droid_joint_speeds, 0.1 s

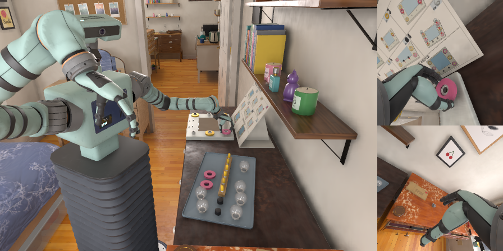R joints 98 89 -49 100 132 -116 75, 453 -330 494, 0 0 -100, 100 0 0, 81, tips 13 -10 103, 18 89 104, 3 90 105. L joints -10 51 18 104 53 -86 70, 360 582 49, 0 0 -100, -69 -72 0, 46, tips 12 -8 104, 17 -67 105, 3 -66 105. Torso joints 300. Base. Camera 810 -661 713, -44 79 -43, 88 48 -2

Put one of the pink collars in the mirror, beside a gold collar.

[0.00, 0.00, 0.00, 0.00, 0.00, 0.00, 0.00, 0.00, 0.000, 0.000, 0.000, 0.000, 0.000, 0.000, 0.000, 0.000, 0.000, 0.00, -0.05, -0.05, -0.06, -0.10, 0.11, -0.04, 0.61, 0.000, 0.000, 0.000, 0.000, 0.000, 0.000, 0.000, 0.000, 0.000, 0.000, 0.000, 0.000, 0.00]
